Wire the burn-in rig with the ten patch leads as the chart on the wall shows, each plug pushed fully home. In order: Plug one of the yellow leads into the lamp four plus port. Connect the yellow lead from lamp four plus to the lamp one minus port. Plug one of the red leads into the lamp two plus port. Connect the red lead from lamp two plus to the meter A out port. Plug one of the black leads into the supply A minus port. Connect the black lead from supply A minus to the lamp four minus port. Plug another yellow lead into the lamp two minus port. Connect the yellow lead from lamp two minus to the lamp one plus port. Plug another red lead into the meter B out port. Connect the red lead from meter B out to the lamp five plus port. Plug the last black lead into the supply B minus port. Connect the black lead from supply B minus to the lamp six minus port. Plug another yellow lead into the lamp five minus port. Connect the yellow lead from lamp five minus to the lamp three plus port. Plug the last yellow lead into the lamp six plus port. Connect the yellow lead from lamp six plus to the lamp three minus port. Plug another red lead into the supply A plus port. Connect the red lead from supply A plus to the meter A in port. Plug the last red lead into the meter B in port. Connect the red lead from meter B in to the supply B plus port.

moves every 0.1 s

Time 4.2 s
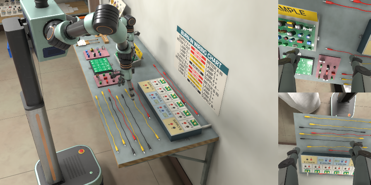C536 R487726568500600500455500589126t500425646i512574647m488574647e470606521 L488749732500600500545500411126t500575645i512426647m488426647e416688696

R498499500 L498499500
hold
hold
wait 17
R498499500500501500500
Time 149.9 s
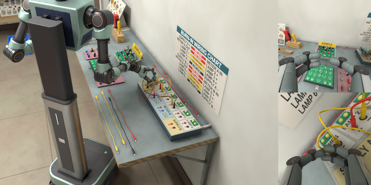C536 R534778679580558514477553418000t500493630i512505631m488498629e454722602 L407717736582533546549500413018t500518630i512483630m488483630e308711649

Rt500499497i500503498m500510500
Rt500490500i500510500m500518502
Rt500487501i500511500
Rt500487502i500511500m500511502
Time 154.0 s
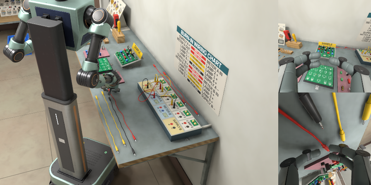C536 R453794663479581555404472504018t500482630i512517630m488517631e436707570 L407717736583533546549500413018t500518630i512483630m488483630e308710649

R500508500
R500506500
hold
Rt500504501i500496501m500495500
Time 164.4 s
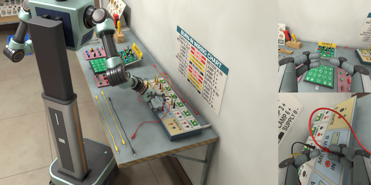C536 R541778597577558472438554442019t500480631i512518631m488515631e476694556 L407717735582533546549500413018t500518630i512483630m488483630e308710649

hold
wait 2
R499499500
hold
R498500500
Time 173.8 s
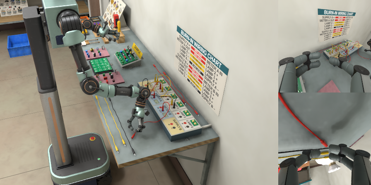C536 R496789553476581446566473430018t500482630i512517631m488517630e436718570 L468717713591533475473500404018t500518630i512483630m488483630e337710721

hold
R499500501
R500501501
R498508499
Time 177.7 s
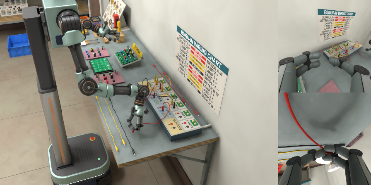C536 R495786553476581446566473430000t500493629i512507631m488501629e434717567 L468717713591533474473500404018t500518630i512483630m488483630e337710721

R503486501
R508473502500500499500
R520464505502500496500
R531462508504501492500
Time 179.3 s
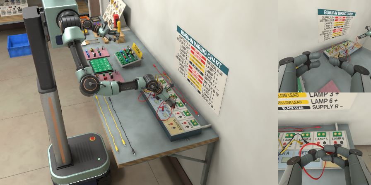C536 R553754575560577522535499406000t500494629i512507630m488499628e442701543 L468717713591533474473500404018t500518630i512483630m488483630e337710721

R521499519533509490500
R516503520533510493500
R511508520532512495500
R508512519530513496500t500512491i500487493m500494496
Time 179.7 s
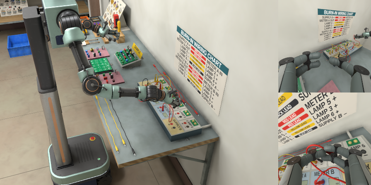C536 R563754585574549545524544413000t500494629i512507631m488499628e443706550 L468717713591533475473500404018t500518630i512483630m488483630e337710721

R503521517523511497500t500509494i500490495m500497498
R501530515515508498500t500507495i500492496m500498498
R499531511507504499500m500498498
R498525506m500497498
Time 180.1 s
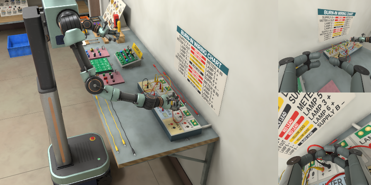C536 R565765591581536546515563424000t500494630i512507631m488500629e445712562 L468717713591533475473500404018t500518630i512483630m488483630e337710721

R498515502
hold
hold
hold
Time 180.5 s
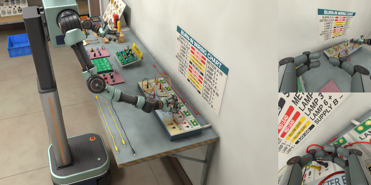C536 R565769591581536547516563424000t500494630i512507631m488500629e446712564 L468717713591533474473500404018t500518630i512483630m488483630e337710721

R500501498500500498500
R501504497499500497500
R500506498
R499506499500501499500
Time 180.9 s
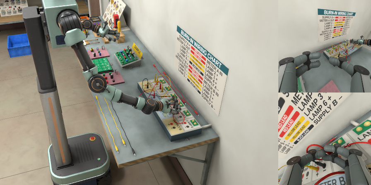C536 R565771591582534546517562423000t500494630i512507631m488500629e448712566 L468717713591533474473500404018t500518630i512483630m488483630e337710721

R499506500
R499505500
R499505500
R499505500
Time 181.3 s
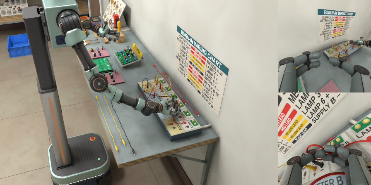C536 R565774590582534546517562424000t500494630i512506631m488500629e449712567 L468717713591533474473500404018t500518630i512483630m488483630e337710721

R499503500
Ri500491496
Rt500510493i500490495m500495497
Rt500511492i500489494m500494496
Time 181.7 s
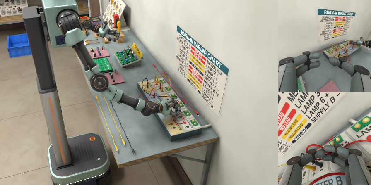C536 R565775590582534546517562424000t500494630i512506631m488500629e450712568 L468717713591533474473500404018t500518630i512483630m488483630e337710721

R498501500499500501500t500514490i500487493m500492495
R498502500497499505500t500515489i500486492m500491494
R498502500495499510500t500516488i500485491
R498503499493500512500
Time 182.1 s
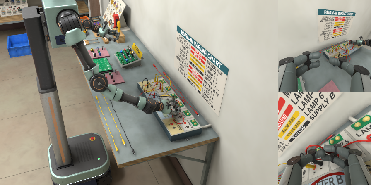C536 R565775591579543545513560421000t500494630i512506631m488498629e450712567 L468717713591533474473500404018t500518630i512483630m488483630e337710721

R498503498493501513500
R498503497493501513500
R498504496494500511500
R498506496
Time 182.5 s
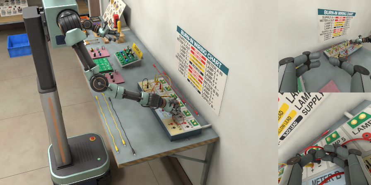C536 R565776590572557540504554416000t500494630i512506631m488498629e450711566 L468717713591533475473500404018t500518630i512483630m488483630e337710721

R497510496
R496513496
R496514497
R497515497
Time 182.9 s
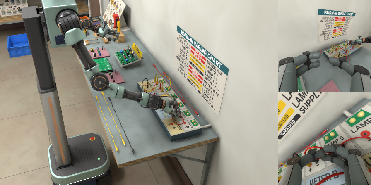C536 R565778590571558540504554416000t500493630i512505630m488498629e451711567 L468717713591533474473500404018t500518630i512483630m488483630e337710721

R498512498
hold
hold
hold
R498505499500500501500
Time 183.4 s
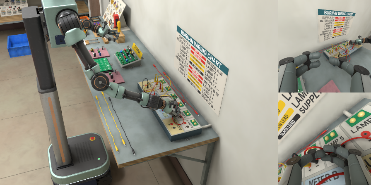C536 R565778590571557540504554416000t500493630i512505630m488498628e452711567 L467717713591533474473500404018t500518630i512483630m488483630e337710721

R499499499500500500500
R499498499t500510492i500492495m500499497
Rt500498497i500503499m500510500
Rt500490500i500511500m500518502
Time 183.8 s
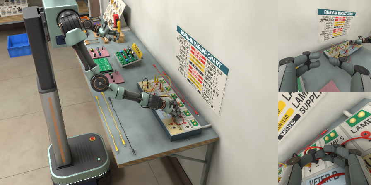C536 R565778590571557540504554416000t500493629i512506630m488500628e451711566 L468717713591533474473500404018t500518630i512483630m488483630e337710721

Rt500488501i500512501
Rt500488502i500511501m500512502
Rt500492501i500505501
Ri500501500
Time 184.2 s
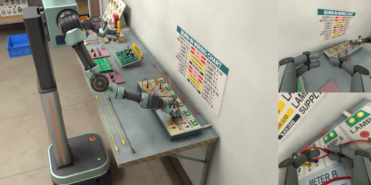C536 R565778589571558540504554416018t500481630i512517630m488515630e451711566 L468717713591533474473500404018t500518630i512483630m488483630e337710721

Rt500498500m500501500
hold
R498498500t500501500
hold
R497499499t500502500
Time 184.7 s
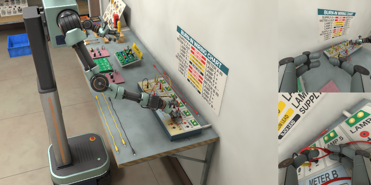C536 R565778589571558540504554416021t500479630i512517631m488517631e450711566 L468717713591533474473500404018t500518630i512483630m488483630e337710721

R496497499
R493494497t500502500
R489484493
R483473491499499499500
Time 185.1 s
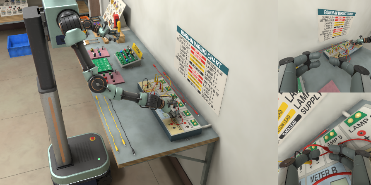C536 R562775588571558540504554416018t500481630i512517631m488517631e447711562 L468717713591533474473500404018t500518630i512483630m488483630e337710721

R478464495496495498500
R474461501491489496500
R472470511484480493500
R472484520479472491500
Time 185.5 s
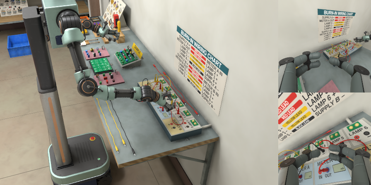C536 R552761588568559543520541411018t500482630i512517631m488517631e437707549 L468717713591533474473500404018t500518630i512483630m488483630e337710721

R472492525477468490500
R472495526476467489500
R472496525477466488500
R471496525478465488500
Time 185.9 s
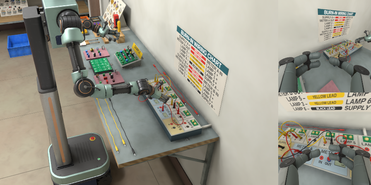C536 R541759599556566550564505423018t500482630i512517631m488517631e433707546 L468717713591533474473500404018t500518630i512483630m488483630e337710721

R471497524479466488500
R471498524479465487500
R471499523481465487500
R470500523482464487500
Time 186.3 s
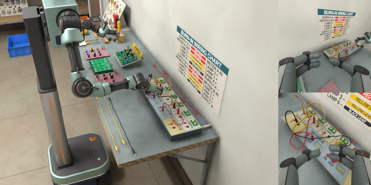C536 R528759609542573554590473466018t500482630i512517631m488517631e430709548 L468717713591533475473500404018t500518630i512483630m488483630e337710721

R469500522482464487500
R469500522483463487500
R469500520485463487500
R468500520486462487500
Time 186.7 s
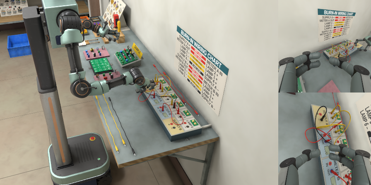C536 R516759618528580553586454523018t500482630i512517631m488517631e427712554 L468717713591533475473500404018t500518630i512483630m488483630e337710721

R467501520487461487500
R467501519488461487500
R466502517490461487500
R465502517492461487500
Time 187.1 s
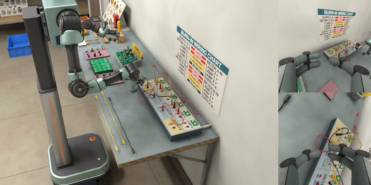C536 R502760626515585551549449571018t500482630i512517631m488517631e422717562 L468717713591533475473500404018t500518630i512483630m488483630e337710721

R465503516494460487500
R465504514495460487500
R465505513497460487500
R465506512499461487500
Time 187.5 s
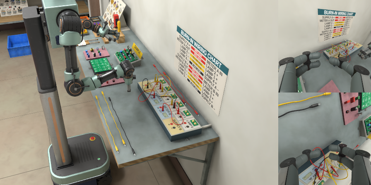C536 R487762633502587549492451587018t500482630i512517631m488517631e414720572 L468717713591533475473500404018t500518630i512483630m488483630e337710721

R464507511501460486500
R464509510503460486500
R464511508505460486500
R464515506507460485500
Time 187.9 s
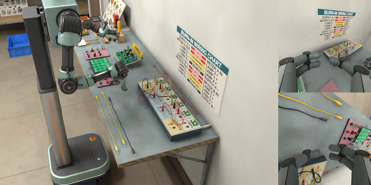C536 R472766637491586550437456564018t500482630i512517631m488517631e403721578 L468717713591533474473500404018t500518630i512483630m488483630e337710721

R465520504509462485500
R466527503510463484500
R473534502509470486500
R479539500508477489500
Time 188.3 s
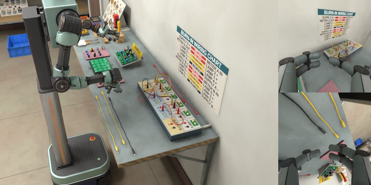C536 R458777639483582554407468519018t500482630i512517631m488517631e395719580 L468717713591533474473500404018t500518630i512483630m488483630e337710721

R488537500505487494500
R496530499
R500517500500499499500
hold
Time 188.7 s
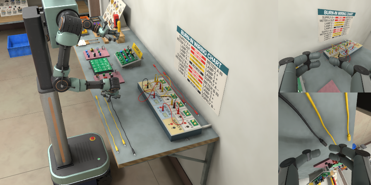C536 R455790639481581556404473507018t500482630i512517631m488517631e395719581 L468717713591533474473500404018t500518630i512483630m488483630e337710721

hold
hold
R501507499
R502515499
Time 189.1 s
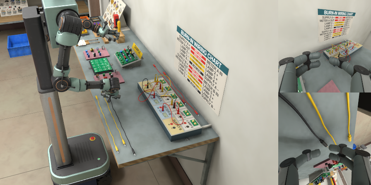C536 R455791639481581555404473507018t500482630i512517631m488517631e395719581 L468717713591533474473500404018t500518630i512483630m488483630e337710721

R502516499
R500512499
R500507500
R500505500
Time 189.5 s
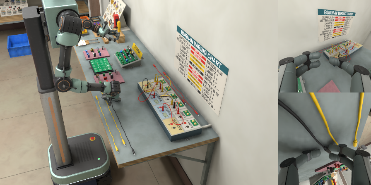C536 R456796639481581555404473507017t500483629i512517631m488517631e397720582 L468717713591533474473500404018t500518630i512483630m488483630e337710721

R499504500500500501500
Rt500503501i500496500m500496500
Ri500495500m500495500
Rt500504501i500495500m500495500
